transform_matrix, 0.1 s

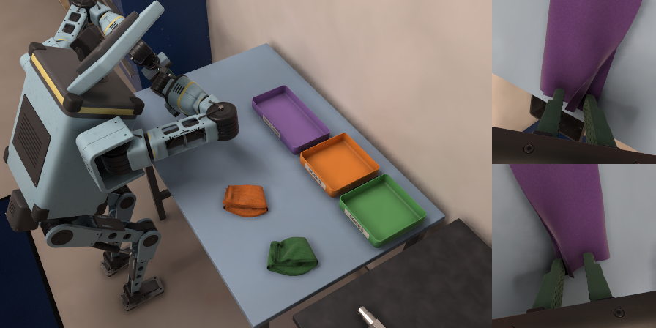R 448 -25 850, 47 -4 -88, 88 -8 48, 25. L 470 206 849, 47 -3 -88, -88 7 -47, 25. Base. Camera -148 -1304 2167, 35 55 -76, 82 -57 -3
right matrix: 0.085 0.876 0.474 0.448 0.996 -0.077 -0.036 -0.025 0.005 0.476 -0.880 0.850; gripper: 0.025
left matrix: -0.079 -0.881 0.467 0.470 -0.997 0.073 -0.030 0.206 -0.008 -0.468 -0.884 0.849; gripper: 0.025
base: 0.000 0.000 0.000

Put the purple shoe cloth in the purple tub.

right matrix: 0.086 0.921 0.381 0.444 0.996 -0.083 -0.025 -0.025 0.009 0.381 -0.924 0.850
left matrix: -0.079 -0.923 0.376 0.467 -0.997 0.075 -0.027 0.206 -0.003 -0.377 -0.926 0.850
